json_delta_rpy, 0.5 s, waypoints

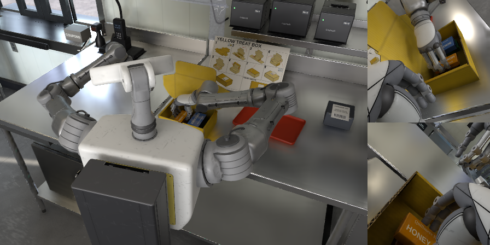R 634 72 45, 14 14 -98, 18 97 16, 37, tips 14 22 134, 25 75 135, 7 76 135, -11 71 131. L 660 268 147, 9 1 -100, -17 98 0, 37, tips 14 -24 134, 25 -77 135, 7 -78 135, -11 -78 131. Base. Camera -537 -280 973, 75 22 -62, 27 -96 -1

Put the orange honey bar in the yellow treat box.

{"right": {"position": {"x": 0.2, "y": -0.5, "z": 18.8}, "rotation": {"roll": -0.1, "pitch": 0.3, "yaw": 0.0}, "grip": 0.38, "thumb": {"thumb_x": 0.0, "thumb_y": -1.1, "thumb_z": 0.0}, "index": {"index_x": 0.0, "index_y": 1.0, "index_z": 0.0}, "middle": {"middle_x": 0.0, "middle_y": 1.0, "middle_z": 0.0}, "ring": {"ring_x": 0.0, "ring_y": 1.9, "ring_z": -0.1}}, "left": {"position": {"x": 2.1, "y": -7.0, "z": 5.4}, "rotation": {"roll": -3.4, "pitch": 5.6, "yaw": 11.1}, "grip": 0.52, "thumb": {"thumb_x": -1.1, "thumb_y": 8.6, "thumb_z": 0.0}, "index": {"index_x": 0.0, "index_y": -8.7, "index_z": 0.0}, "middle": {"middle_x": 0.0, "middle_y": -8.5, "middle_z": 0.0}, "ring": {"ring_x": 0.0, "ring_y": -7.0, "ring_z": 0.0}}, "base": {"forward": 0.1, "left": 0.0, "turn_left": 0.0}}
